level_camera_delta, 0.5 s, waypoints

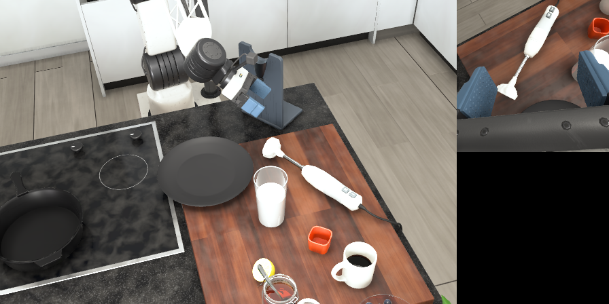R 24 975 1205, 78 57 -28, -22 -17 -96, 94. Camera 1283, -5 69 72, 100 7 0

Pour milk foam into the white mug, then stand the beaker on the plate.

R469545433495525466500
